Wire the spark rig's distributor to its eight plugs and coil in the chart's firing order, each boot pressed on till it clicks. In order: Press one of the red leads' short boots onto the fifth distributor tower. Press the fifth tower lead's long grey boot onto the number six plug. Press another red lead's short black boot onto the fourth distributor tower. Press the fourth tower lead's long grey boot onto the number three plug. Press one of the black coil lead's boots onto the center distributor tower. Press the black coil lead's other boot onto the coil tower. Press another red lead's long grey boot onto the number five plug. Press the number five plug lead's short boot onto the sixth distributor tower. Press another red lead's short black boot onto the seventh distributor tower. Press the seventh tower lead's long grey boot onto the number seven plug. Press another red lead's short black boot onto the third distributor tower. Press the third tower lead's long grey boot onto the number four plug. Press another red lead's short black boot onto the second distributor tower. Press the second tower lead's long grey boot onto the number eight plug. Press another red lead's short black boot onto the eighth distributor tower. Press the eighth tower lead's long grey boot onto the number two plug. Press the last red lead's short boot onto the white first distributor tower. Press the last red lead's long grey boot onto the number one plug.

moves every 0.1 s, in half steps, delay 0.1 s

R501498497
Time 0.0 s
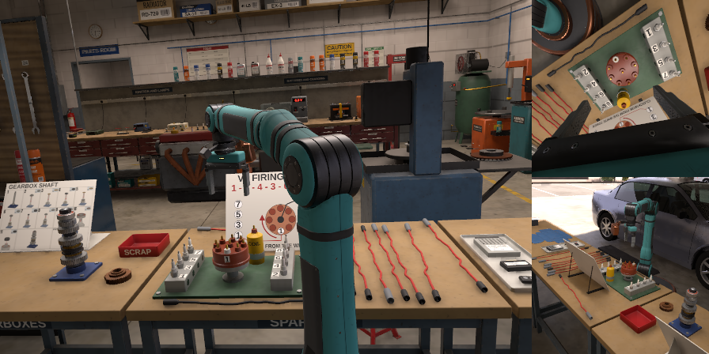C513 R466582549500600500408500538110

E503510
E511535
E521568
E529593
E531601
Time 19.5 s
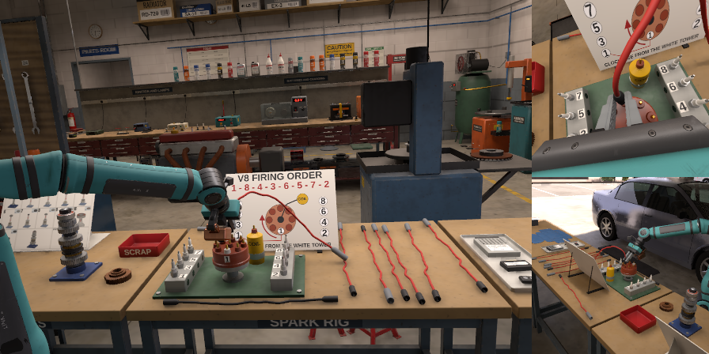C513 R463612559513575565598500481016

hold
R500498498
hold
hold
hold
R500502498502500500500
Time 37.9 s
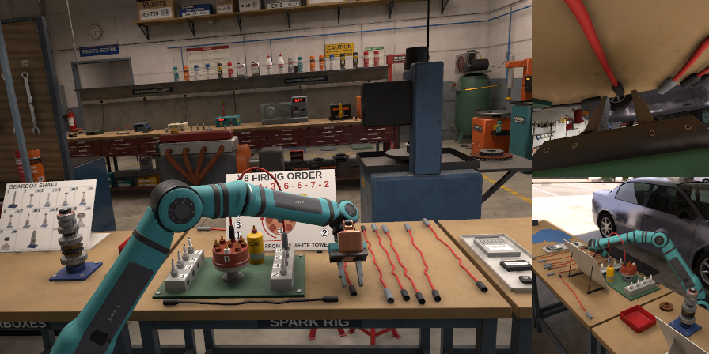C513 R553649516498566425600500497038

R498506500
R498498498
R498498498502500498462
hold
hold
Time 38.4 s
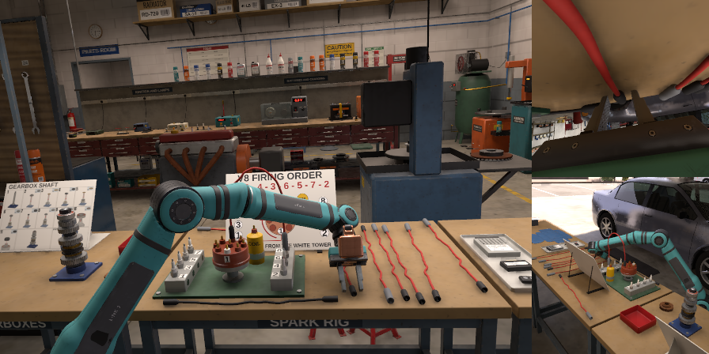C513 R553652516498566425600500498030

R498496500500500500500
hold
hold
R502476496
R506456492502502500500
R520436484508506500500
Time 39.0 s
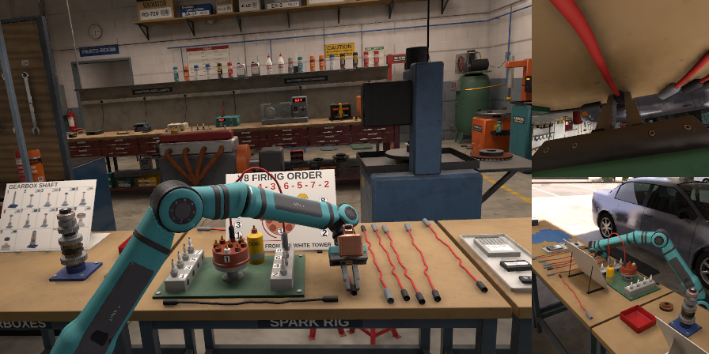C513 R553650516498567426600500498016

R535428473512510500500
R552426456520516499500
R561426445526518499500
R558428427530522498500
R545428418532522496500
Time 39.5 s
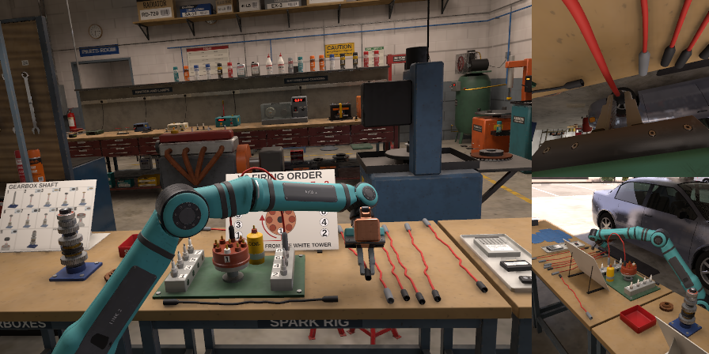C513 R563634507491577436599501487016

R515426413534520495500
R484422413533516494500
R452422420531512491500
R432426432531508492500
R413432450531508492500
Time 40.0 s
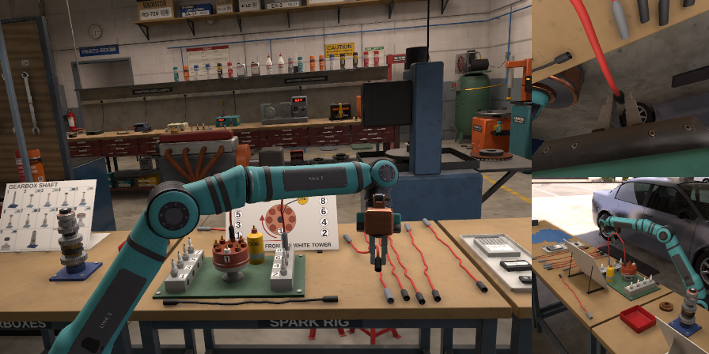C513 R563618489487590459597502474016

R402434467533508491500
R391438489533508491500
R386440502535506490500
R383444513535506491500
R384444518534506489500
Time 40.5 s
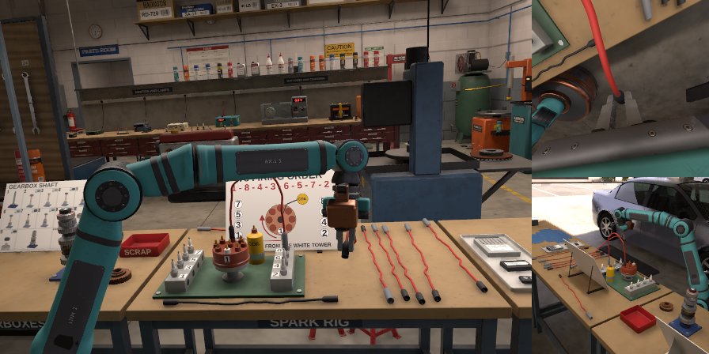C513 R540605484493598484595502469016

R383446521532506489500
R382450525532506489500
R383454534532506489500
R385458541534506488500
R384466551531506486500
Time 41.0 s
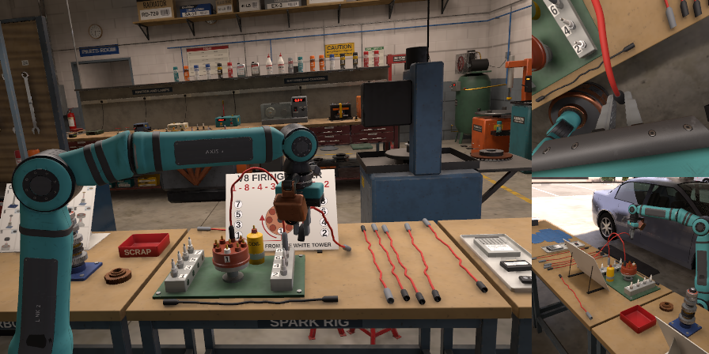C513 R514594490501600509594502465016

R387472557531506486500
R388480565531506486500
R392486571531508486500
R396496577529508486500
R399502580527508486500
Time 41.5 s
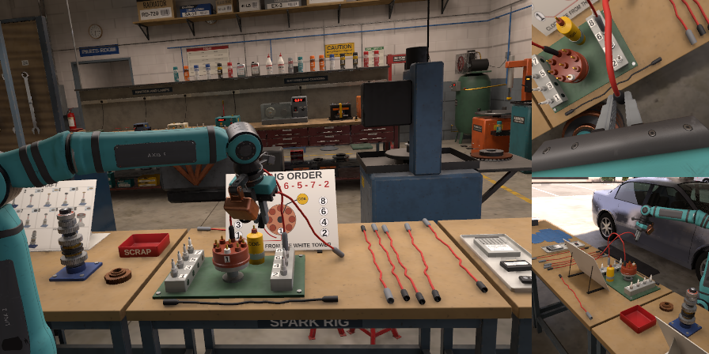C513 R489589505514594532592500460016

R405512586527506486500
R410518592525506487500
R419526596524506489500
R426530600520508490500
R436536604518508491500
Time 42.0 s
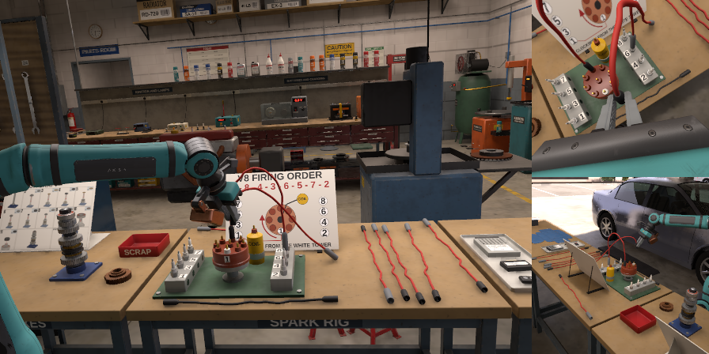C513 R469594525525584548589499455016

R442542606516506492500
R450546602514506492500
R461546595513504495500
R471544579510504497500
R481540564508502498500
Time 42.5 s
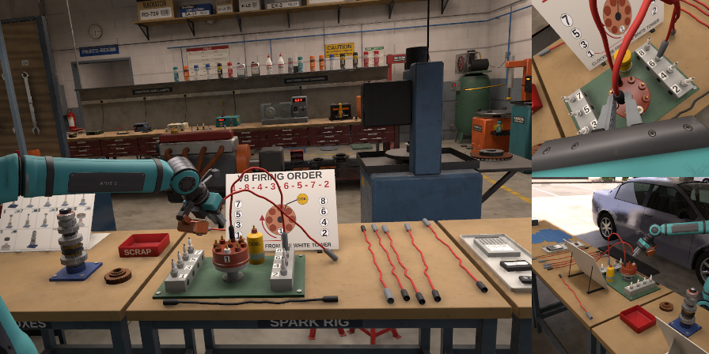C513 R457604548532577555586500450016

R491536545
R497530530
R500518516
hold
R500500500
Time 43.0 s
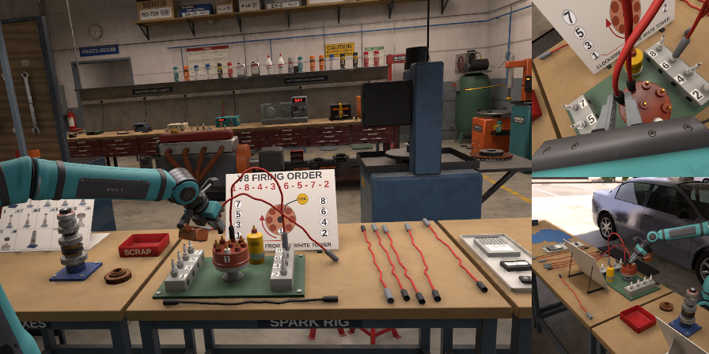C513 R456611556533576556586500449016

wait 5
R499500498
hold
hold
hold
R499502498503502498500
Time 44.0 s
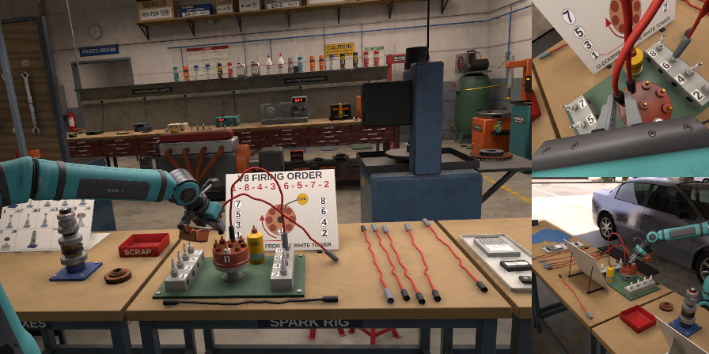C513 R456611556533576556586500449016

R499510498506502494500
R499518498
R499526498503500498500
R499528498
R499528498
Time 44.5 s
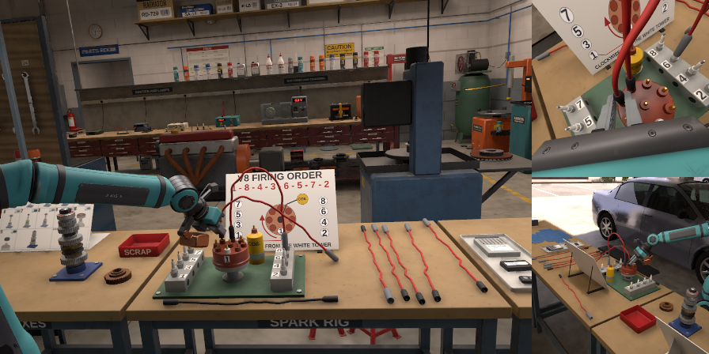C513 R456615556535573558586500448016

hold
hold
R497504499
R497496499
hold
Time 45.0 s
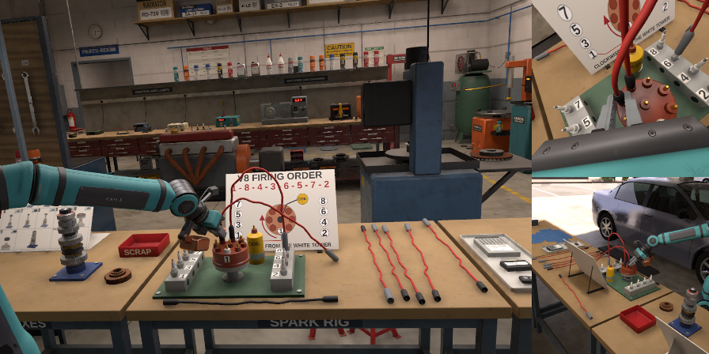C513 R456617556536573559586500448016

hold
hold
R497494499500500500510
R497494499500500500509
hold
R499498498
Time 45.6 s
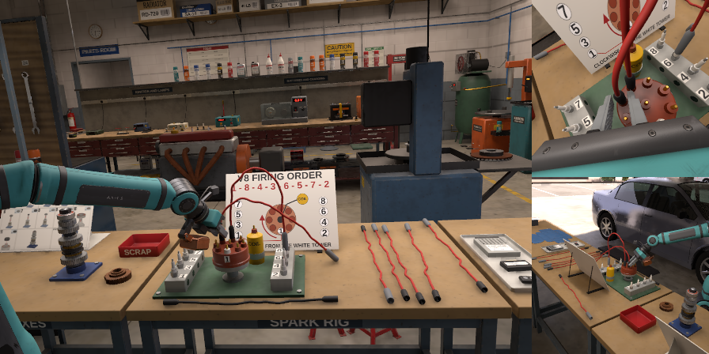C513 R456617556535573558586500448025

R497494495
R493486488
R487472478
R481460469
R483452461500496500500
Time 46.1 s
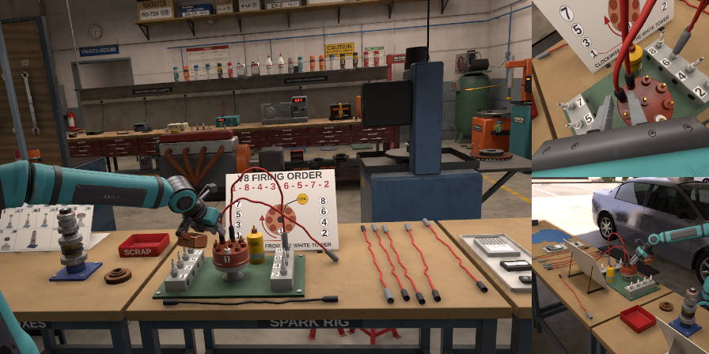C513 R454614554535573558586500448025

R490448457497490502500
R508450455493480504500
R530454460489470504500
R550466467487462505513
R562472471485458505500
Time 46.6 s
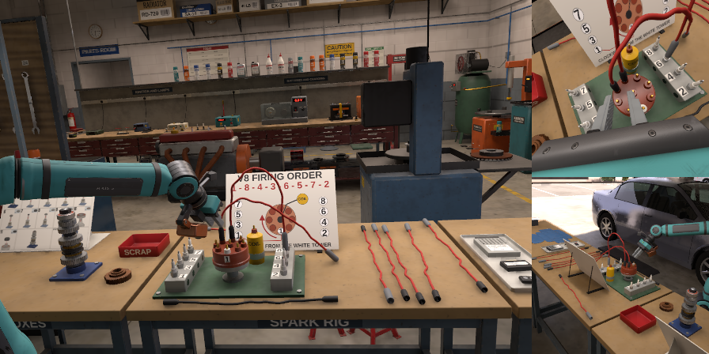C513 R456603545525577559592500461025

R570476475485456506500
R575476479485456505500
R580476481484456504500
R582476482484456501500
R585476484484458500500
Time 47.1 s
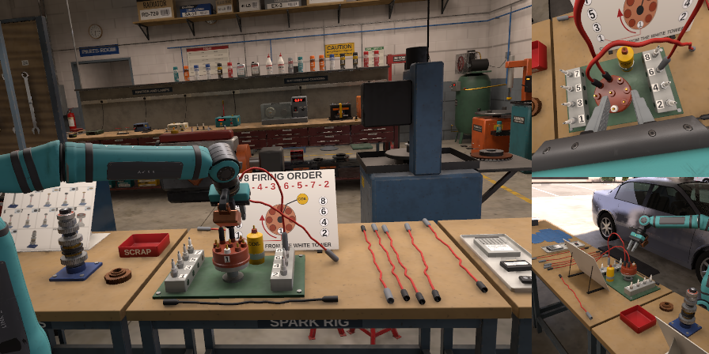C513 R473598540503584554600500494038

R588476488484458498500
R588476492484458497500
R587480497484456496500
R583484501485458495500
R581488506484458496500
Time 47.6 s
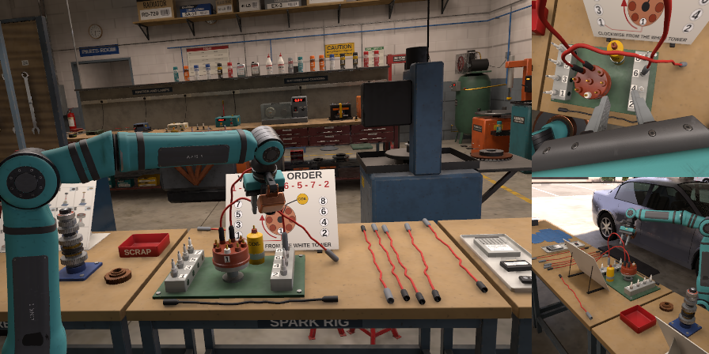C513 R493593538488591541596500528038

R576492512485458495500
R574496521484458491500
R571500528485458490500
R566502533485458489500
R566508539486458488500
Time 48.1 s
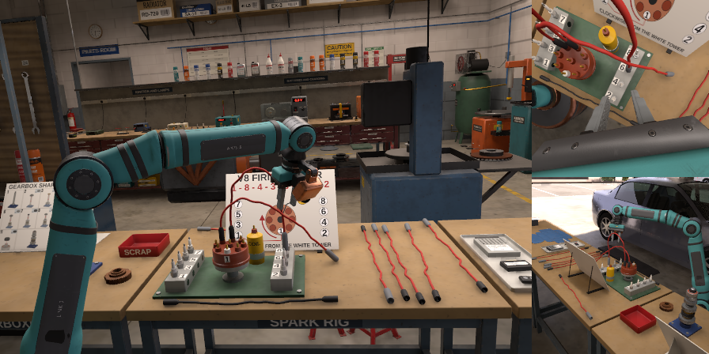C513 R511592542482595524582501558038

R562510544487458487500
R556514554488458487500
R552518561489458486500
R544522565490458485500
R536524568491458484500
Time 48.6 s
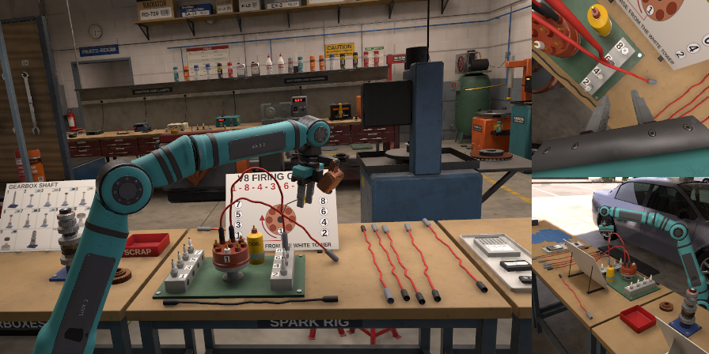C513 R525596554486599508558501582038

R528524568492458484500
R520524567495460482500
R511526565495460480500
R503526561496460480500
R496530558498458480500
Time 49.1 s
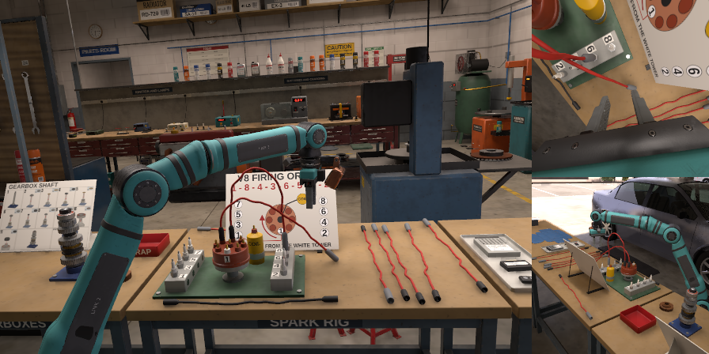C513 R530602569498600500528501596038

R491534554499460480500
R487538549499462482500
R485544540500468484500
R486548531501476486500
R490548518502484490500
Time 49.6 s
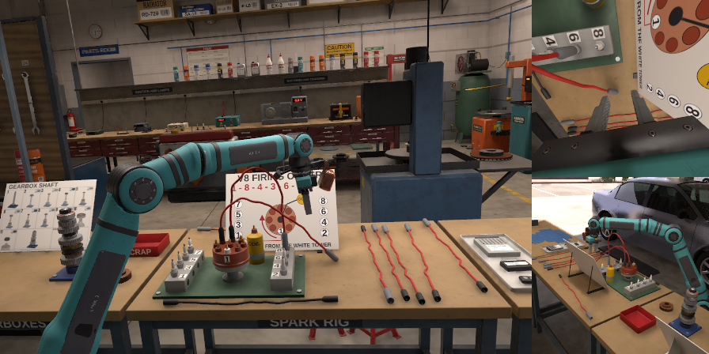C513 R529612581512599500499500600038

R494536510
R496520502
hold
hold
hold
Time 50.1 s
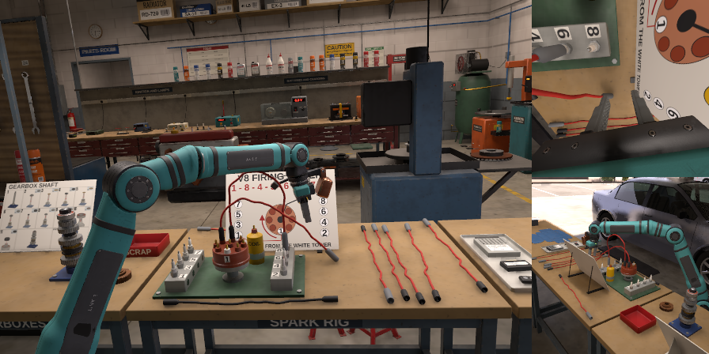C513 R528618582515599501494500600038

hold
hold
R496496500
hold
R496494500
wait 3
R513500487504496504500
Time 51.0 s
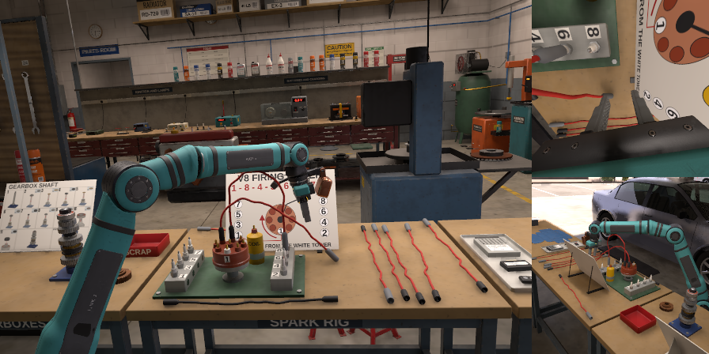C513 R528618583515599501494500600038

R530504474506492508500
R549518459507488514500
R558534454509486519500
R559558454510486519500
R556574456508488517500
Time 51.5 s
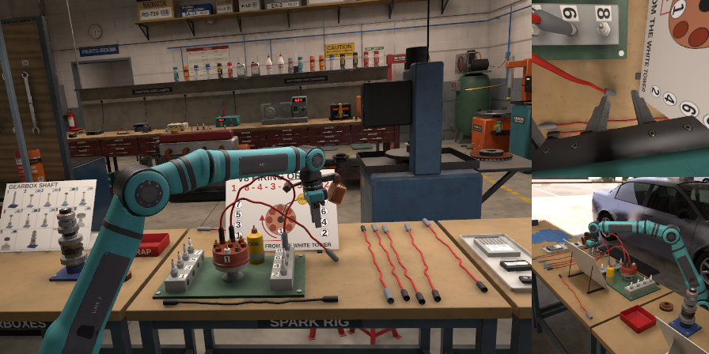C513 R537622576506600507487494599038

R541580466506490513500
R528576476505494509500
R515564486503496505500
R506552491
R501542496
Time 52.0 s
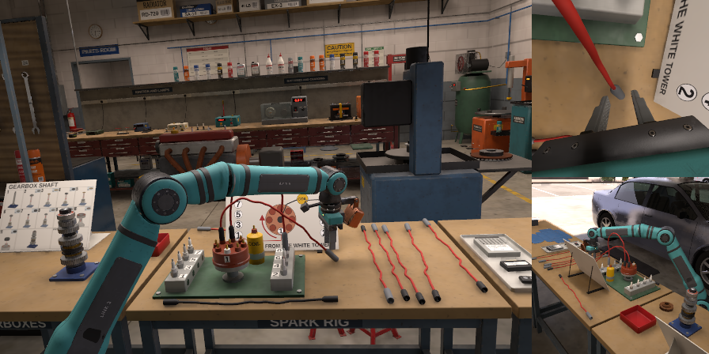C513 R545640570496599511481489598038

R501532496500500500500
R498516498
R498506498
hold
R498496500500500500462
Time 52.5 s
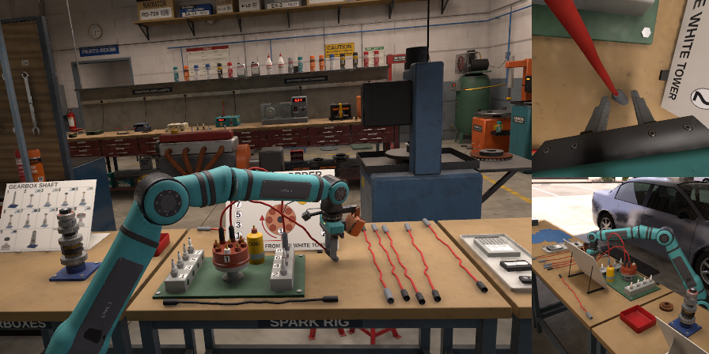C513 R545646569496599511481489598038

hold
hold
hold
hold
hold
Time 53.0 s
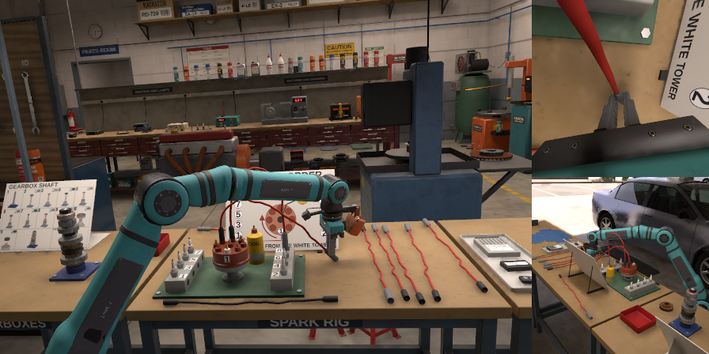C513 R545645569496599511481489598011

hold
R498478500500498500500
R496454499500494500500
R494422501500486502500
R489402504499478504500
R484394509499468506500
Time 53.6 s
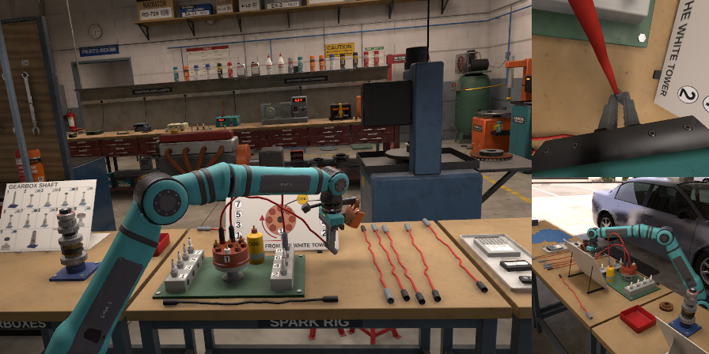C513 R545636569495599510476489596011

R477392510498460508500
R468396513497456510500
R464402516496454509500
R455410520496454509500
R448414523494454506500
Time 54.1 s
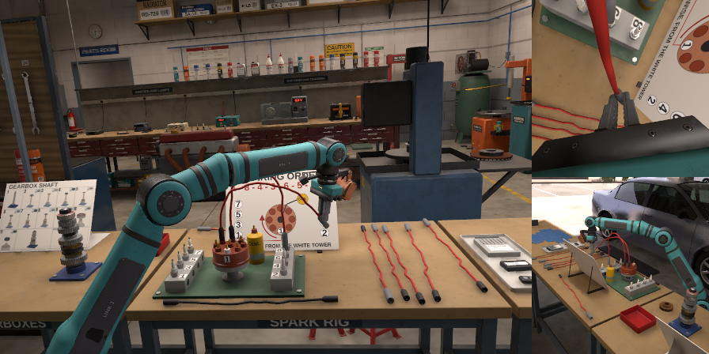C513 R539614572487599505447488584011

R436420527494456505500
R424424532493456505500
R414430535492454503500
R406434538493454501500
R401442541493454501500
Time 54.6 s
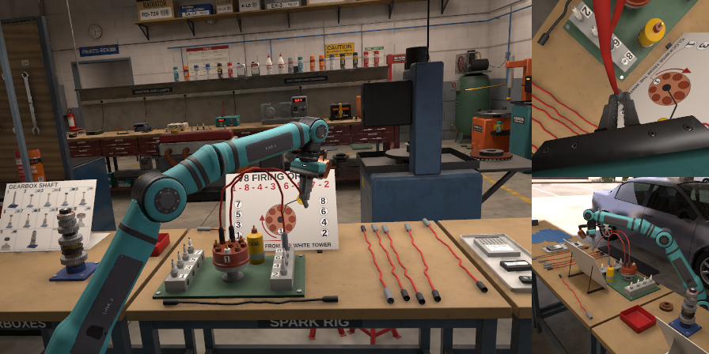C513 R524597580483598494421490561011

R399448540493456500500
R400458540491456501500
R402466537491456500500
R406476534491454500500
R411482531491454499500
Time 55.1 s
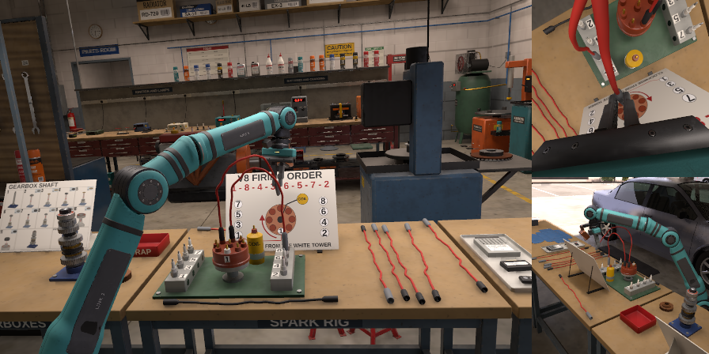C513 R501587589488598482405493530011

R416490527491454498500
R419496526492456500500
R422500521492456499500
R425504520490456498500
R426506516490454498500
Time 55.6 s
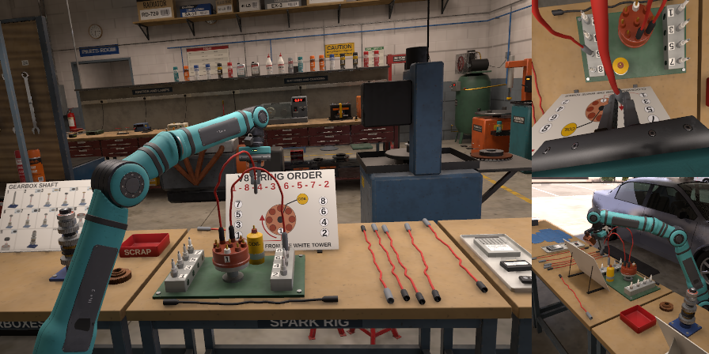C513 R483586595497596473400495494011

R424508515490454497500
R423510513492454497500
R421510512493456496500
R420510508493456496500
R418510506493456495500
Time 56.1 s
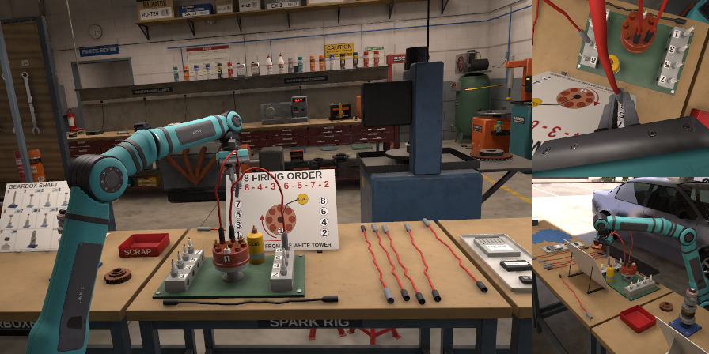C513 R466589598511594467409496459011

R420512501494454495500
R421512496494454494500
R422512490495456494500
R424512486496456492500
R427514479497456492500
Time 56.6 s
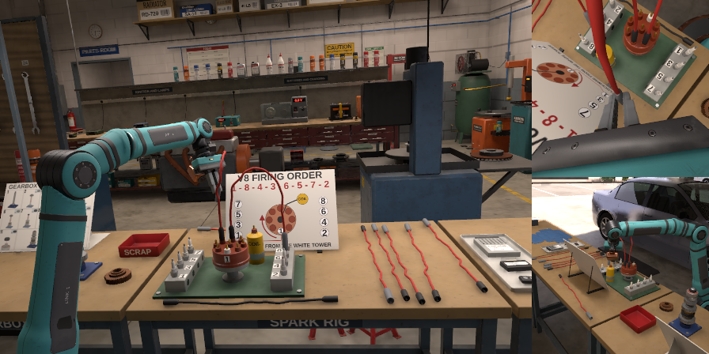C513 R448593598527591468429497430011

R430514476496454493500
R433514469496454493500
R436516465497454492500
R439516460498456492500
R442516456499456494500
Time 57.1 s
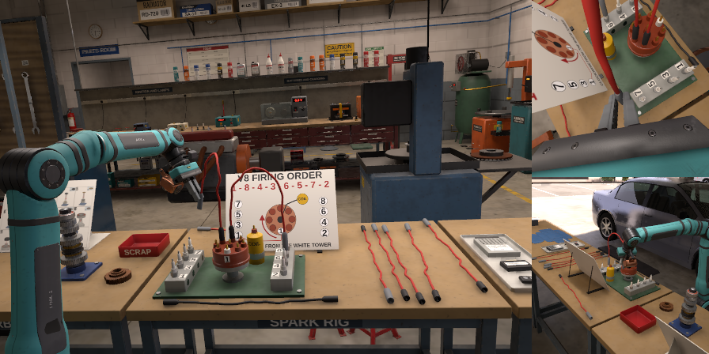C513 R433597592543588478458498409011

R447518451500456494500
R450518447499454492500
R456518443500454492500
R460518440500454492500
R467518437501454492500
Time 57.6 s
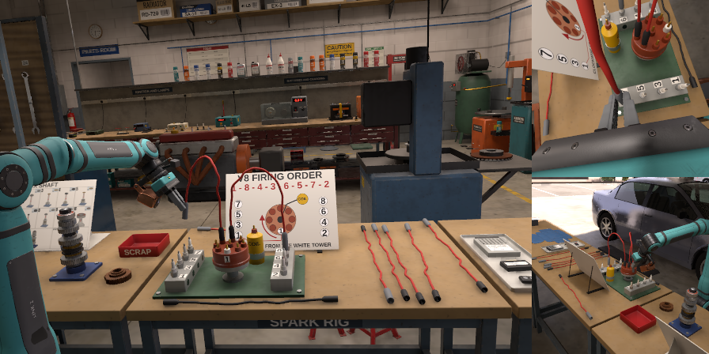C513 R422601581554584495493499400011

R472518435502456492500
R478518435502456492500
R485518434503456492500
R493516434503454492500
R498516434504454491500
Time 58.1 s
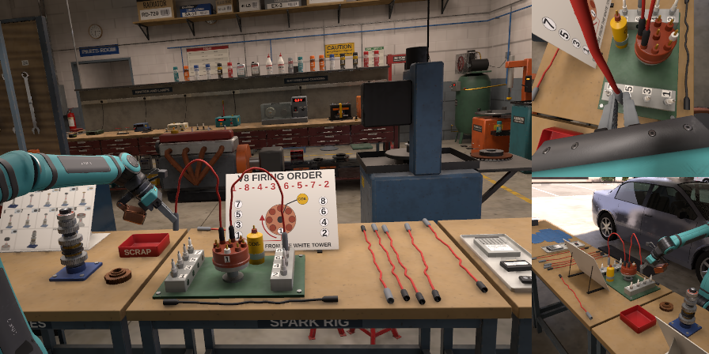C513 R417606566557580516528499404011

R504516438505456491500
R507518442505460493500
R510520454504466496500
R511522462503472495500
R511526476503480495500
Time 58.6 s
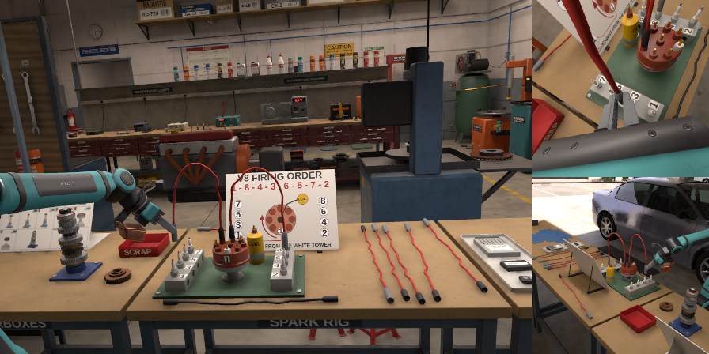C513 R418611554553577537557500418011

R512528487502488497500
R509520495
hold
hold
hold
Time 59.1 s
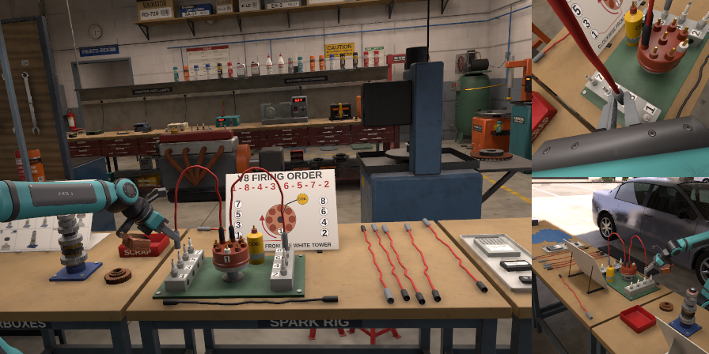C513 R420615552551575541563500422013

hold
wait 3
R501500498
hold
hold
hold
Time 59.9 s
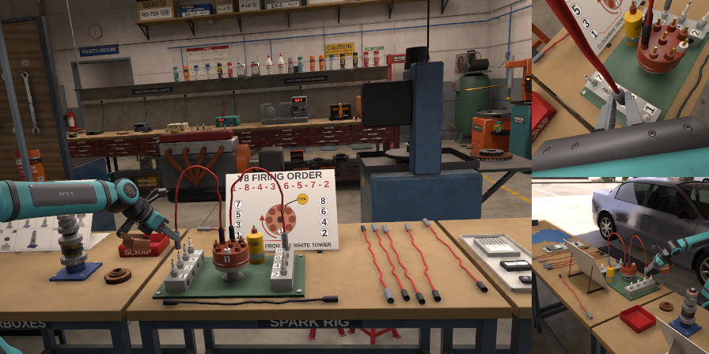C513 R420616552551575541563500422017

R498504496503500497500
R498510496504498495500
R498520496
R498528499
R500536500
R498540499
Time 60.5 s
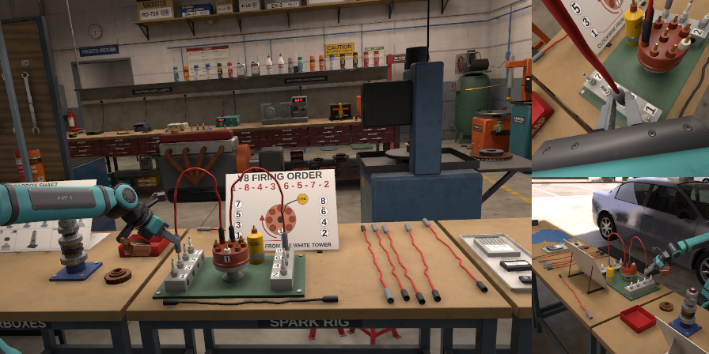C513 R420619551552573543564500423017

R500536497
R498530499
R498524499
R500518500
R500504500
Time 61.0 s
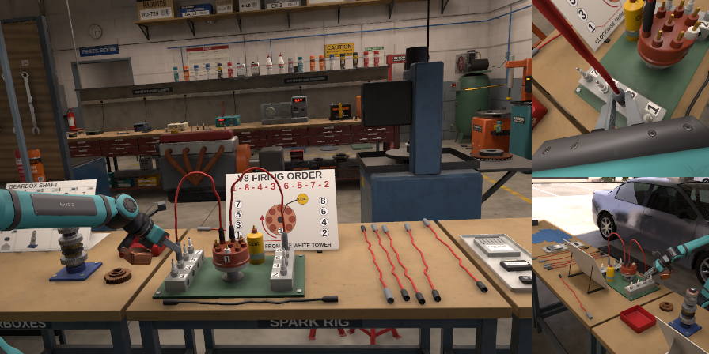C513 R420625551553572544564500423017

R500496500
hold
hold
hold
hold
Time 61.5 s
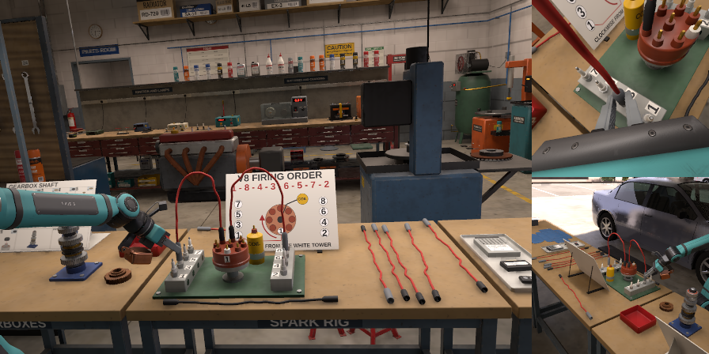C513 R420625552552574543564500423017

R498494499503500500510
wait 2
R500498497500500500500
hold
R497494495
R489484491
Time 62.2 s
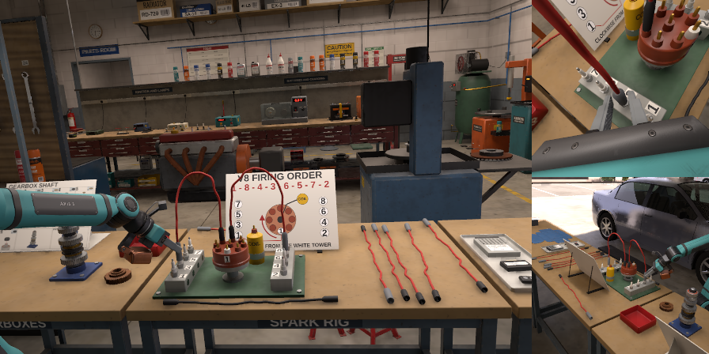C513 R420625551552573543563500423027

R480472484
R472460477
R468456469497502503500
R466456459494506508500
R474470456487510516500
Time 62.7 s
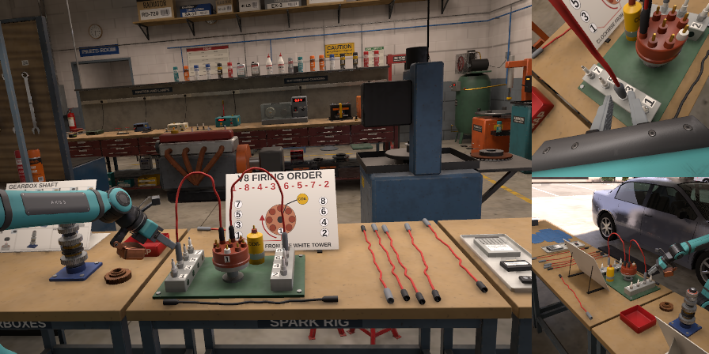C513 R416619548552574543563500423027

R485488455483514525500
R497510455478516531500
R505520456478518536511
R508526454478518538500
R510524452478520538500
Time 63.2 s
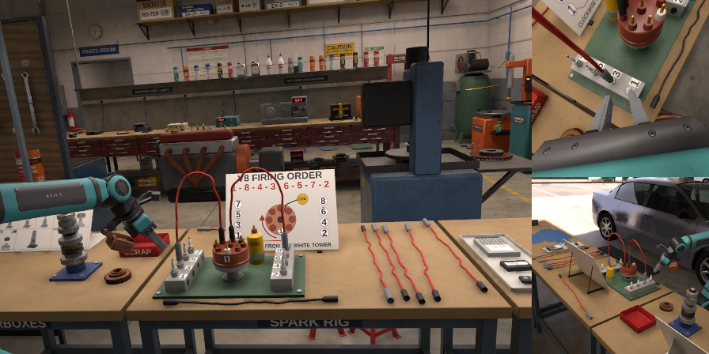C513 R413617538541587528555501416038

R509524451480520537500
R509522452481520537500
R507518454482520538500
R507516459483520539500
R506516463484520539500
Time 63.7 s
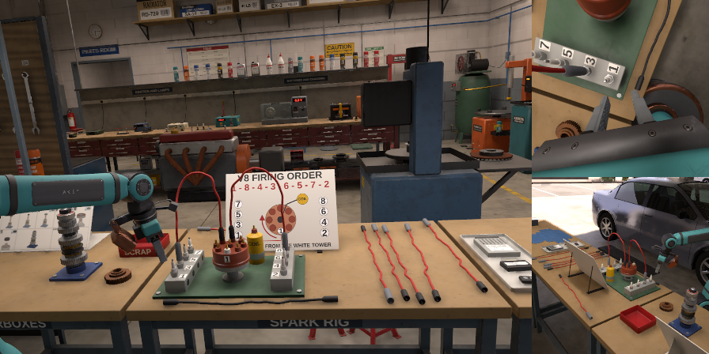C513 R414622527516598510541502409038

R506516470485522541500
R505516474486520542500
R505516479486520542500
R504516480488520540500
R502514484489520541500
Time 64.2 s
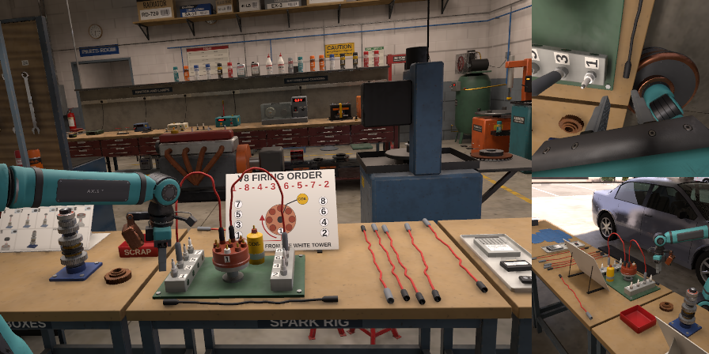C513 R416626521485599499526503403038

R503514486491520541500
R502512490492518541500
R504512490493518541500
R503508492495518542500
R505508492496520542500
